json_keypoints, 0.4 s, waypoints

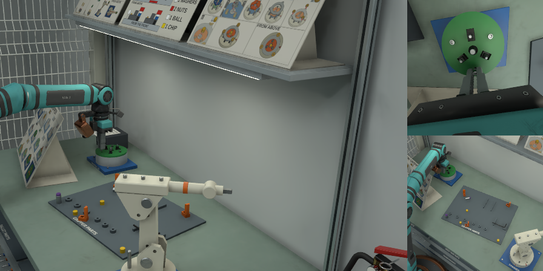R 808 -6 93, 0 0 -100, -24 -97 0, 9. Base. Camera -455 -1405 797, 78 54 -33, 58 -81 4
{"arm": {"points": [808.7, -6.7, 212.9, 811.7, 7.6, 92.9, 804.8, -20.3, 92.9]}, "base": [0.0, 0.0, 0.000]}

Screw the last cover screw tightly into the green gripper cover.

{"arm": {"points": [808.8, -7.8, 199.2, 810.9, 2.4, 79.2, 805.9, -17.4, 79.2]}, "base": [0.1, 0.1, 0.000]}
